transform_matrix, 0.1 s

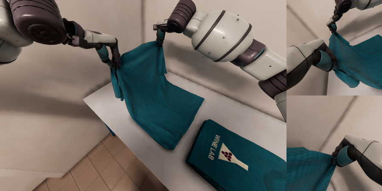R 900 -105 318, 40 4 -92, 91 12 40, 0, tips 21 48 154, 30 63 155, 4 59 153. L 625 132 317, 18 -11 -98, -85 49 -21, 0, tips 23 -48 154, 31 -67 156, 6 -61 153. Base. Head 0 49. Camera 225 0 554, 66 0 -75, 0 -100 0
right matrix: -0.128 0.909 0.397 0.900 0.992 0.120 0.045 -0.105 -0.007 0.399 -0.917 0.318; gripper: 0.000; thumb: 0.021 0.048 0.154; index: 0.030 0.063 0.155; middle: 0.004 0.059 0.153
left matrix: -0.502 -0.845 0.182 0.625 -0.865 0.490 -0.109 0.132 0.003 -0.212 -0.977 0.317; gripper: 0.000; thumb: 0.023 -0.048 0.154; index: 0.031 -0.067 0.156; middle: 0.006 -0.061 0.153
base: 0.000 0.000 0.000
head: 0.001 0.848

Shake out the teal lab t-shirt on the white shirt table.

right matrix: -0.162 0.911 0.379 0.914 0.987 0.153 0.055 -0.091 -0.008 0.383 -0.924 0.297; thumb: 0.026 0.086 0.136; index: 0.028 0.037 0.143; middle: 0.007 0.049 0.148
left matrix: -0.480 -0.859 0.179 0.638 -0.877 0.471 -0.095 0.149 -0.003 -0.202 -0.979 0.294; thumb: 0.026 -0.085 0.137; index: 0.028 -0.038 0.143; middle: 0.007 -0.052 0.148
head: 0.002 0.846
